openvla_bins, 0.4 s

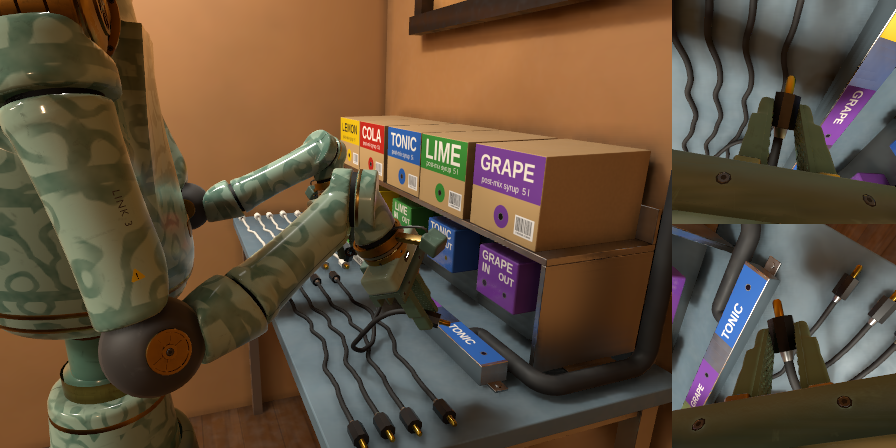R 129 130 676, 51 77 38, -39 60 -70, 20. L 25 56 974, 24 96 13, 91 -27 31, 20. Base. Camera 1253, -1 -96 -28

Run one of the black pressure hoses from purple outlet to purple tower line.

127 110 135 154 92 107 0 137 123 100 81 116 102 0 128 128 128
